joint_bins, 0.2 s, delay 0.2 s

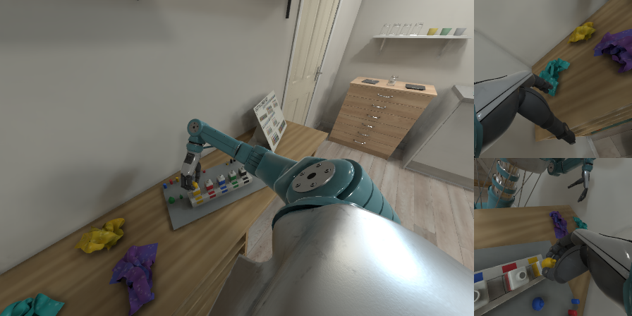R joints 49 45 -22 66 86 -103 -90, 487 -375 889, 0 0 -100, -10 100 0, 20, tips 15 30 124, 24 65 125, 6 65 125. L joints 12 9 -17 144 0 -114 19, 374 179 914, -6 0 -100, -100 0 6, 96, tips 15 12 123, 21 -106 124, 4 -106 125. Torso joints 302. Base. Head -60 38. Camera 114 -75 1370, 39 -68 -61, -87 -50 0

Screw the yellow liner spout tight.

89 141 151 173 115 174 209 8 128 128 128 128 126 128 128 126 128 128 128 128 128 128 128 128 255 128 128 128 128 128 128 128 128 128 128 128 128 128 128 128
